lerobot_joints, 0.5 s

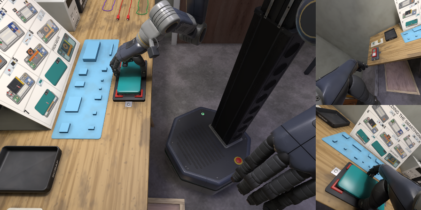R joints -15 3 -17 121 -32 -101 47, 389 -130 888, 1 -1 -100, 88 -47 2, 73, tips 15 3 124, 24 91 125, 6 91 125, -10 43 56, -22 42 51. L joints -95 -67 145 125 79 -114 19, 334 359 1116, 0 0 -100, -100 0 0, 96, tips 15 12 123, 21 -106 124, 4 -106 125, -13 -107 122, -28 -104 102. Torso joints 588. Base. Camera 536 389 1420, -26 -53 -81, -89 45 -1
{"right_j1.pos": -15.4, "right_j2.pos": 2.8, "right_j3.pos": -16.6, "right_j4.pos": 121.4, "right_j5.pos": -32.2, "right_j6.pos": -101.1, "right_j7.pos": 47.3, "right_grip.pos": 77, "right_thumb_x.pos": 14.8, "right_thumb_y.pos": 2.7, "right_thumb_z.pos": 124.2, "right_index_x.pos": 23.6, "right_index_y.pos": 90.9, "right_index_z.pos": 125.2, "right_middle_x.pos": 6.3, "right_middle_y.pos": 91.5, "right_middle_z.pos": 125.4, "right_ring_x.pos": -9.9, "right_ring_y.pos": 42.9, "right_ring_z.pos": 55.6, "right_little_x.pos": -21.7, "right_little_y.pos": 41.5, "right_little_z.pos": 50.6, "left_j1.pos": -94.9, "left_j2.pos": -66.5, "left_j3.pos": 144.6, "left_j4.pos": 124.5, "left_j5.pos": 79.4, "left_j6.pos": -113.6, "left_j7.pos": 18.7, "left_grip.pos": 100, "left_thumb_x.pos": 15.0, "left_thumb_y.pos": 12.0, "left_thumb_z.pos": 123.1, "left_index_x.pos": 21.1, "left_index_y.pos": -105.7, "left_index_z.pos": 124.2, "left_middle_x.pos": 4.0, "left_middle_y.pos": -106.2, "left_middle_z.pos": 125.3, "left_ring_x.pos": -12.6, "left_ring_y.pos": -106.9, "left_ring_z.pos": 121.5, "left_little_x.pos": -28.2, "left_little_y.pos": -104.4, "left_little_z.pos": 102.2, "t1.pos": 588.1, "forward.pos": 0.0, "left.pos": 0.0, "turn_left.pos": 0.0}

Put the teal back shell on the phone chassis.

{"right_j1.pos": -15.2, "right_j2.pos": 1.7, "right_j3.pos": -16.4, "right_j4.pos": 120.9, "right_j5.pos": -31.5, "right_j6.pos": -99.3, "right_j7.pos": 47.5, "right_grip.pos": 78, "right_thumb_x.pos": 14.3, "right_thumb_y.pos": 1.5, "right_thumb_z.pos": 124.3, "right_index_x.pos": 23.6, "right_index_y.pos": 92.1, "right_index_z.pos": 125.3, "right_middle_x.pos": 6.3, "right_middle_y.pos": 93.6, "right_middle_z.pos": 125.5, "right_ring_x.pos": -10.1, "right_ring_y.pos": 43.2, "right_ring_z.pos": 55.4, "right_little_x.pos": -21.0, "right_little_y.pos": 40.7, "right_little_z.pos": 51.2, "left_j1.pos": -94.9, "left_j2.pos": -66.5, "left_j3.pos": 144.5, "left_j4.pos": 124.5, "left_j5.pos": 79.4, "left_j6.pos": -113.6, "left_j7.pos": 18.7, "left_grip.pos": 100, "left_thumb_x.pos": 15.0, "left_thumb_y.pos": 12.0, "left_thumb_z.pos": 123.1, "left_index_x.pos": 21.1, "left_index_y.pos": -105.7, "left_index_z.pos": 124.2, "left_middle_x.pos": 4.0, "left_middle_y.pos": -106.2, "left_middle_z.pos": 125.3, "left_ring_x.pos": -12.6, "left_ring_y.pos": -106.9, "left_ring_z.pos": 121.5, "left_little_x.pos": -28.2, "left_little_y.pos": -104.4, "left_little_z.pos": 102.2, "t1.pos": 588.1, "forward.pos": 0.1, "left.pos": 0.1, "turn_left.pos": 0.0}
